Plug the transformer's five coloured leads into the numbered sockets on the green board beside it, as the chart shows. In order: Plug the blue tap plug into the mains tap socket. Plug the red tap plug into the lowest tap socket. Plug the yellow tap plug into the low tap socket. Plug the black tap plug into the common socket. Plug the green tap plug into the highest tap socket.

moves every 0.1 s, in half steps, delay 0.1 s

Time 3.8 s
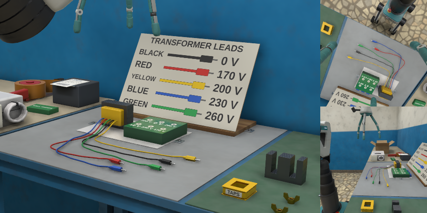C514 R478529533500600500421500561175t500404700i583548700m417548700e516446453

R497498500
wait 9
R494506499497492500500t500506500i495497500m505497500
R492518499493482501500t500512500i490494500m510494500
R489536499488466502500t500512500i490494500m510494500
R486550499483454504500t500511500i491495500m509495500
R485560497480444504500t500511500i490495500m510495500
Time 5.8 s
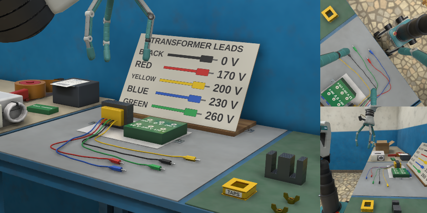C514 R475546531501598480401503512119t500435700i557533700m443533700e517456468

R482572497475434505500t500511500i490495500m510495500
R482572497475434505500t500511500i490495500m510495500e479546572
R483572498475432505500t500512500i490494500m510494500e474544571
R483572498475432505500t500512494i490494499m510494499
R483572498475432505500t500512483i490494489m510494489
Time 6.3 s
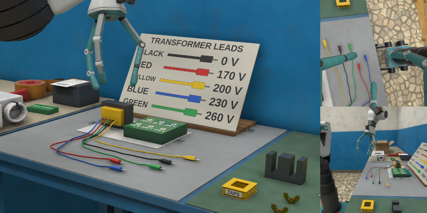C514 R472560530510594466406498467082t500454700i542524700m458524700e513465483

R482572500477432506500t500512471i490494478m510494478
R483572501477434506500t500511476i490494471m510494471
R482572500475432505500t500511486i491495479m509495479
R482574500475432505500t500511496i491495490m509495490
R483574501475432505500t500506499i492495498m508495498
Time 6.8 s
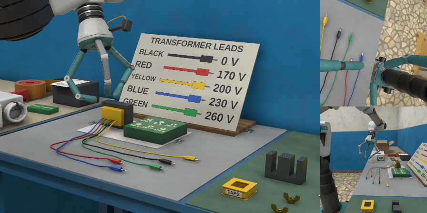C514 R471574530524588458430486430041t500475668i524514668m476514668e507474496

R484574500475434505500t500505500i496497500m504497500
R487574500475434505500t500504500i496498500m504498500
R487572500477434506500t500503498i497499498m503498498
R488572502477434506500t500509495i489494494m511494494
R491572502478434505500t500501500i498499500m502499500
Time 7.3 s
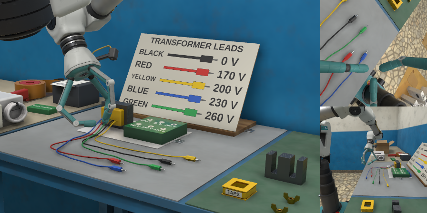C514 R469589530540582458468470410022t500483666i516509666m485509666e498485507

R493570501478438505500t500505498i495497498m505497498
R496562501484450503500t500495504i504502504m496503504
R494554499488466502500t500497502i503502502
R497540500
R497528500
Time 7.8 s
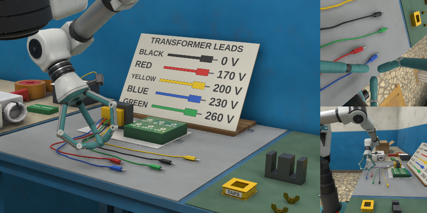C514 R469601531551578464501458409020t500483667i514508667m486508667e492493513

R498514501m499500500
R497506500
hold
hold
hold
hold
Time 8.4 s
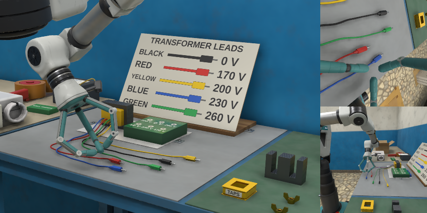C514 R469604531552578465502457410021t500483667i515509667m485509668e491496514

hold
hold
R494496499
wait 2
R505500496
R514506491e509498495
R527514485500498500500e519498489
R534522482e525506487
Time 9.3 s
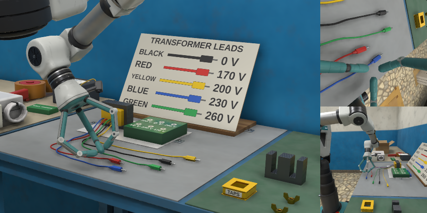C514 R470604530552578465502457410021t500483667i515509667m485509668e491496513

R533530483e524512488
R525532487500498500500e519518492
R515530493e510518497
R505524496t500503500i498499500m503499500e504514499
R502514499t500505500i496497500m505497500e498508501
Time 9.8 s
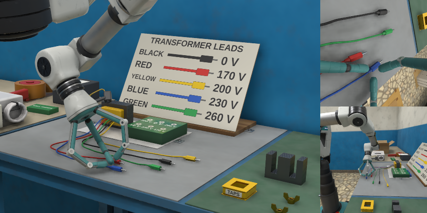C514 R476610527552578465504457410021t500483667i514509667m485509668e495498512

R499508498500500500500t500505500
R497504500t500505500i496498500m504497500
R497504500t500505500i496498500m504497500
Rt500505500i496498500m505498500
R497502500t500505500i496498500m501500500
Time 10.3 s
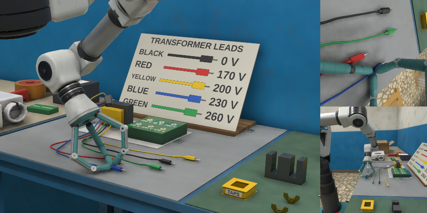C514 R476612527552578465504457410006t500492667i509505667m492505668e494499512

Rt500502499i498498499m503498498
R499504498t500503498i496497498m506496497
Rm506496496
Ri496497499
hold
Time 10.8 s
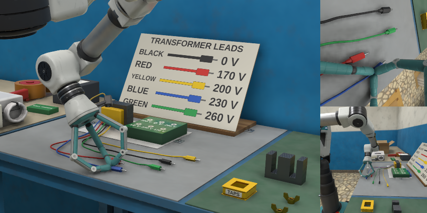C514 R476612527552578465504457410003t500494667i507505666m492505668e494499512

hold
R498490501
R498474501501500502500
R500450500506504508500
R499426498511508517500t500502499i499499500m504497497
R502402506523516530500
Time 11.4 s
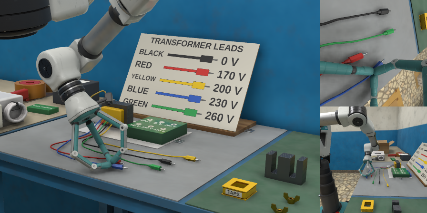C514 R476610528551579466504458409001t500494667i505503666m492505668e495497511

R507388515530520542500
R521386537537526550500
R530396558539526556500
R542420585540528558500
R552444603542528559500
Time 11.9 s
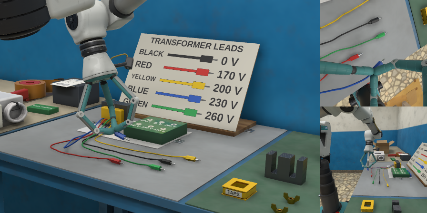C514 R477591533524595478500477403001t500494667i505503666m492505668e516484491

R558466613542528559500
R562482618543528558500m505497497e566576414
R562490621543530558500m505496497e552584431
R562494621543530558500i498499499
R563496622543530558500t500503498
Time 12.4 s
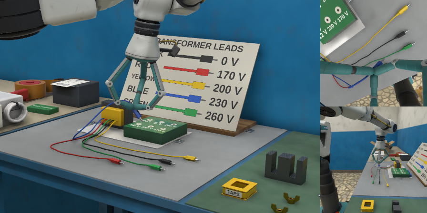C514 R484584556482598504486501401001t500494667i505503666m493505669e531494473

R562498621545530557500
R557506622545530557500
R546520618542528553500
R529540603531520540500
R508558584
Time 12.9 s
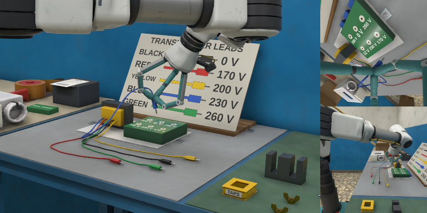C514 R494583582451579535463518409001t500494667i505503666m493505669e534516467

R489558556509506508500
R480548532
R483530514t500502499i499499500m504497497
hold
R493504501
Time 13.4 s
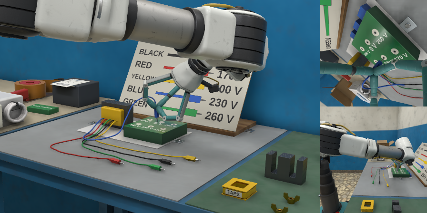C514 R494593594445571544457521412001t500494667i505503666m493505669e530528473

hold
hold
hold
R489498499509500505500
R482498497515500508500
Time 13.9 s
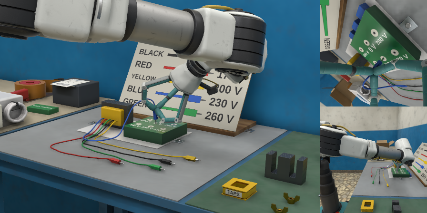C514 R494594594446571545456521413001t500494667i505503666m493505669e530528473

R480502498515500508500
R486504499
R487506500505500503500
R488508502
R493506501
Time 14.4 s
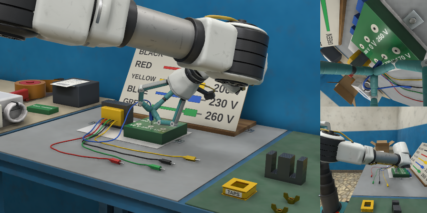C514 R491594594443565549456526414001t500494667i505503666m493505669e530533470

R496506501499500498500
R497502500493500488500
R497500500484498477500
R497496500477498470500
R499496498473498465500
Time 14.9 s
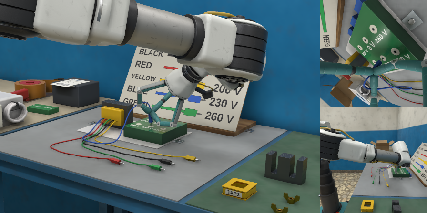C514 R490596594446571546457525413001t500494667i505503666m493505669e530531471

R499496498472498463500
R500496497472498461500
R500496497472498461500
R500496497472498461500e461426566
R500496497472498461500
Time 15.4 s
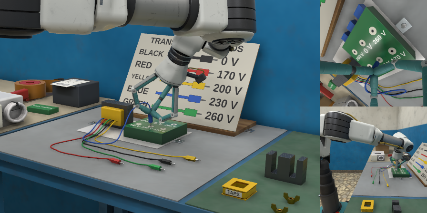C514 R492597593465588531464519409001t500494667i505503666m493505669e527516482

R500496500472498463500
R500498500480500473500
hold
hold
hold
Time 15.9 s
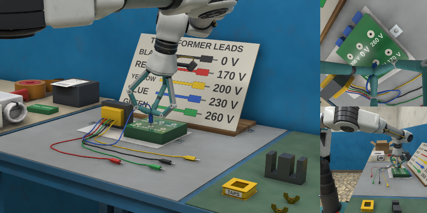C514 R493597592483597518467512406002t500494667i505503666m492505669e519506492

R499498498
hold
hold
hold
hold
hold
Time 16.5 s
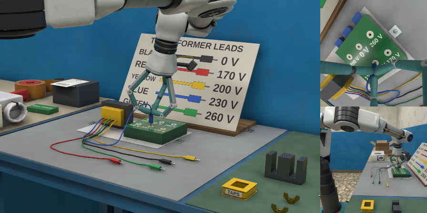C514 R494597592484597518467512406002t500494667i505503666m492505669e518505493

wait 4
R497510500
R497520500
R499528498
R499532498
R499528498
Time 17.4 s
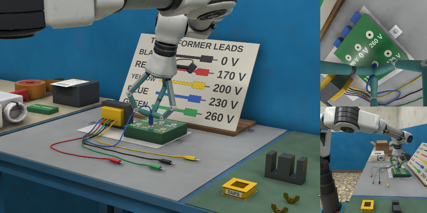C514 R493599592483597518468512406002t500494666i505503666m491506668e518506493

R499526498499500498500
Rt500503500m506495498
Rm507495498
R497506497
R497498497
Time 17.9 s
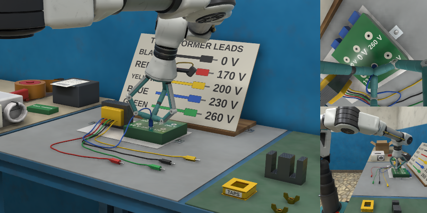C514 R494601592484597518468512406002t500494666i505503666m491506667e518508493

R497494497
R499492498
hold
hold
Rt500503499m506496497
Rm506496496
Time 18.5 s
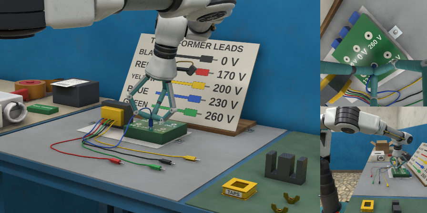C514 R494600592484597518468512406002t500493667i505503666m491506669e518507493

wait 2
Rt500502499i500500499m505497497
Rt500497499i504502500m500499497
Rt500491500i508505501m496502498
Rt500490500i509505501m494503498
Rm494503500
hold
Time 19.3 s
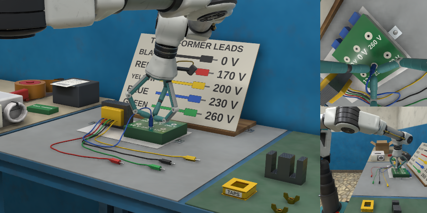C514 R494600592484597518468512406018t500484667i513508667m487508667e518507493

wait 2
R497490497
R502474490
R502448475495498497500
R499424452485494489500
R478422427472490479500
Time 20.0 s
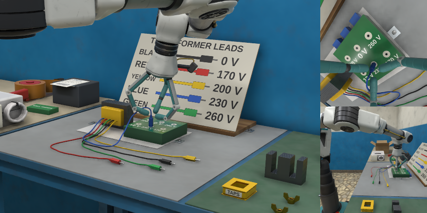C514 R494597591484597517468512406022t500483667i515509667m485509668e519505492

R451440408462486470500
R427468394454484463500e448422541
R414490387451484460500
R406504388450484459500
R404512385448484457500
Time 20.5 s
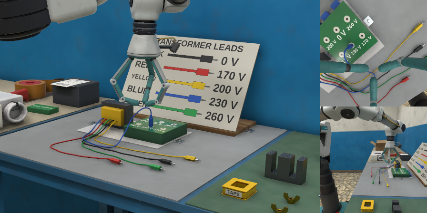C514 R487587572502600494476495403022t500483667i515509667m485509668e514490495

R405524389447482458500
R410540395447482458500
R423560414451484463500
R443576438459486467500
R466576463468490474500e423582554
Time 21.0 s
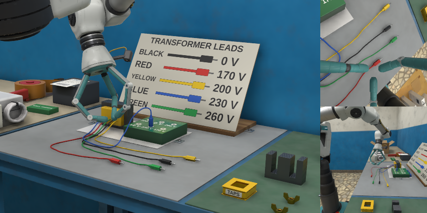C514 R472593549531588464483468407022t500483667i515509667m485509668e495488510

R482564481e456574532
R492542491e483556514
R496522495
hold
hold
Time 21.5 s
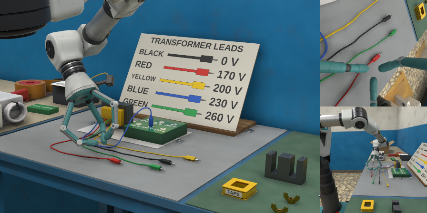C514 R468603544542578454482457411022t500483667i515509667m485509668e485501517

hold
R503504495
R512508490500502500500
R523518481
R530526477500504500500
R528534477
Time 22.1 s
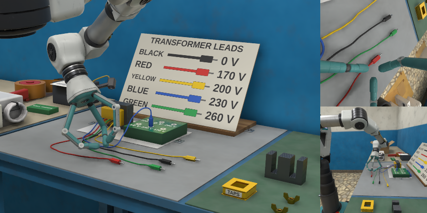C514 R470605543542578454482457411022t500483667i515509667m485509668e487501516

R523536481
R514530488502502499500
R506524495t500503500i498499500m503499500
R500514497t500505500i496498500m505498500
R499508498t500505500m505498500
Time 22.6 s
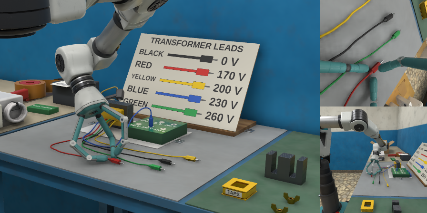C514 R475612540541578453480458412021t500484667i514508667m485508668e490505515

R496504498t500504501i496498501m504497500
R497504500t500504501i496498501m504497500
R497504500t500504501i500500501m504497500
R497506500t500505500m500500499
R499506498t500501499i499498499m502499498
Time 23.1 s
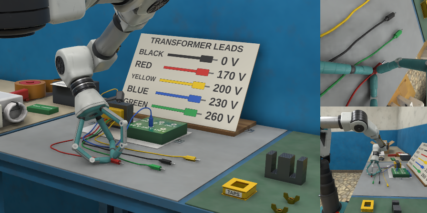C514 R474613539541578454480458411008t500492668i511507668m491505668e490505515

R499506498t500502498i495496498m504496497
R499506498t500502498m505496498
Rm505496498
hold
hold
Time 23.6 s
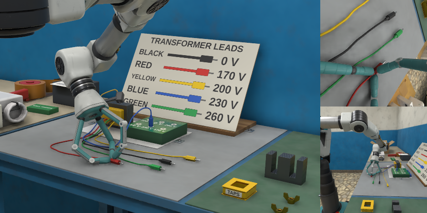C514 R474613539541578454480458411007t500494666i511507666m492506667e490506515

R500494500
R499480498500502500500
R499456498505504506500
R499432498513506515500t500501500m504497498
R503410500525508526500
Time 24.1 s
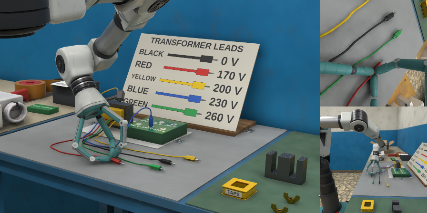C514 R474611539540579454480458411003t500494666i507504666m492506668e491504514

R508398506536512537500m504497498
R521392519543516545500t500502499
R533396533547518550500t500503499i499499500m505496497
R548412551548518551500
R562432565548516551500
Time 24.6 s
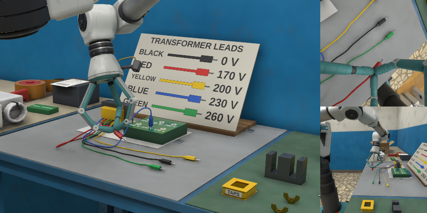C514 R475594543516594471481474405003t500494667i507504666m492505668e512490497

R573454577548516551500
R579472582548516551500t500502499m504497497
R582484585548518551500e567574402
R585492586551518551500e556586411
R585494586551518551500t500503499m505496497
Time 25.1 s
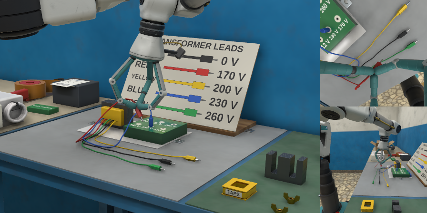C514 R486585559480598502475497403003t500494667i507504666m492505668e530496475

R583498587551518551500
R579506588550518550500i498499499
R572518589547518547500t500503498
R550540578535514533500
R527556563522510520500
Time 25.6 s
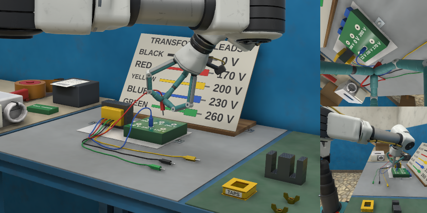C514 R500584579451580535462516409002t500494667i506504666m492506669e535516465

R502556543
R489546525t500502499
R488526510i500500501m504496497
hold
hold
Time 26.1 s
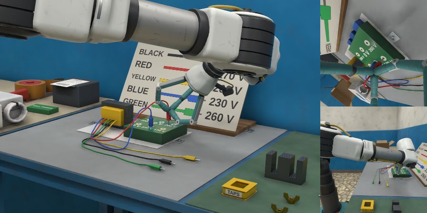C514 R503593589445571544456521412002t500494667i506504665m493506669e532528468

hold
hold
R489500499503500495500
R482502500508500491500
R479504500
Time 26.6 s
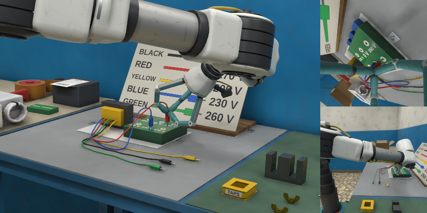C514 R502594589446571545456522413002t500494667i506504666m493506669e532528468

R482506500
R487508500
R490508501
R493506501
R494504499499498498500
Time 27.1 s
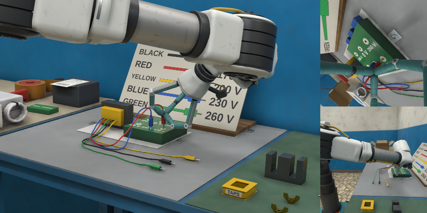C514 R499596589448571547457526414002t500494667i506504666m493506669e533529466

R496502498493498488500
R497500500482498476500
R497498500475498466500
R497496500471498462500
R499496498469498460500
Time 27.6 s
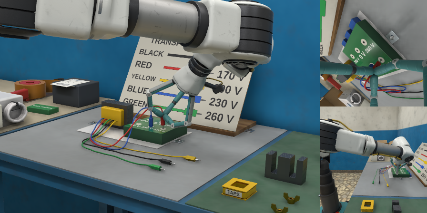C514 R500597589456581540461523411002t500494667i506504666m492505669e532524470

R500496497468498459500
R502498499468498459500
R502498499469498460500e454436573
R502498499477498470500
hold
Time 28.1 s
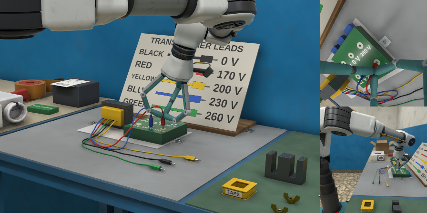C514 R501598587479595522467514406003t500494667i506504666m491506669e526510483

hold
hold
hold
hold
R497508500
